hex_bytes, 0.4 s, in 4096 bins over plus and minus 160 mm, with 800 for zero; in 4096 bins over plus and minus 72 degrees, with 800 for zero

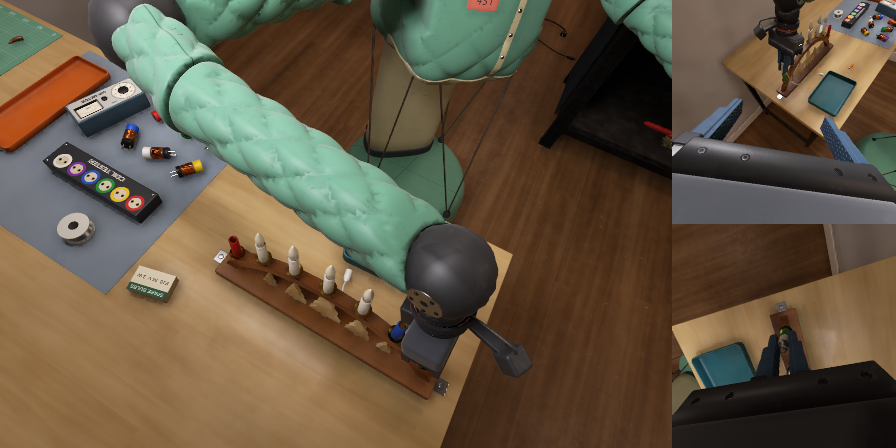R 171 537 114, 22 97 -15, -55 -1 -84, 13. L 439 345 188, -75 62 -21, -3 28 96, 110. Camera 680, 6 87 49, 100 -7 0

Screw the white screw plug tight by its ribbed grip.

8018038066CD7F9C69E908057FB80D7FF800801000
